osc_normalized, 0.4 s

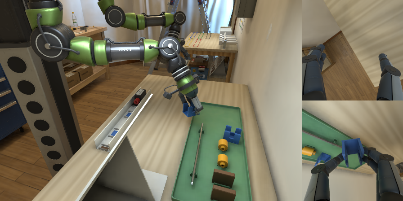R 518 -236 84, 33 19 -92, -31 95 8, 31, tips 0 -24 144, 12 24 147, -12 25 146. L 562 232 105, 29 -9 -95, -84 -49 -21, 126, tips 0 75 145, 12 -74 147, -12 -74 147. Base. Camera 324 -798 454, 6 86 -50, 100 -8 -2

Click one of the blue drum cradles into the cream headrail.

[-0.677, -0.038, 0.052, -0.020, -0.002, -0.401, 0.74, 0.000, 0.000, 0.000, 0.000, 0.000, 0.000, 0.000, 0.000, 0.000, 0.000, 0.000, 0.000, 0.000, 0.000, 0.000, -1.00, 0.000, 0.000, 0.000, 0.000, 0.000, 0.000, 0.000, 0.000, 0.000, 0.000, 0.000, 0.000]
